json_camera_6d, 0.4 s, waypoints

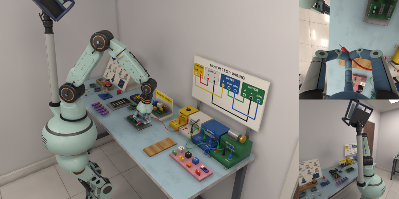R -45 133 1528, -17 81 56, 96 0 29, 2, tips 0 -8 129, 9 3 132, -9 3 132. Base. Camera 998, -2 -88 -48
{"arm": {"position": [-0.045, 0.133, 1.528], "rotation": [-0.236, -0.581, 0.779, 0.957, 0.001, 0.291], "gripper": 0.002, "thumb": [0.000, -0.008, 0.129], "index": [0.009, 0.003, 0.132], "middle": [-0.009, 0.003, 0.132]}, "base": [0.000, 0.000, 0.000]}

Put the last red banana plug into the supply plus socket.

{"arm": {"position": [0.038, 0.074, 1.519], "rotation": [-0.415, -0.565, 0.713, 0.885, -0.434, 0.171], "gripper": 0.000, "thumb": [0.000, -0.007, 0.129], "index": [0.001, 0.000, 0.126], "middle": [0.000, 0.000, 0.126]}, "base": [0.000, 0.000, 0.000]}
